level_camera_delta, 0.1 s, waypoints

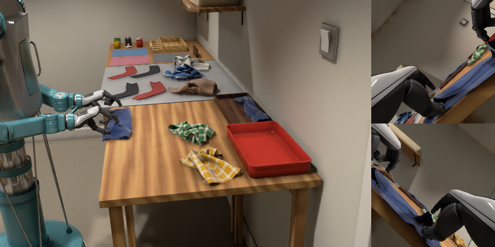R -298 571 1451, 75 64 19, 62 -77 16, 23, tips 15 21 124, 15 74 125, 7 43 74. L -315 570 1643, 76 64 12, -63 77 -10, 23, tips 16 -20 125, 15 -74 125, 6 -43 74. Base. Camera 603, -1 37 93, 100 3 0

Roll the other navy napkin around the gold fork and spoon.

R497501498500500499507t500494500i500500500m500500500 L490503498500500499512t499513500i500500500m500500500 B499500500
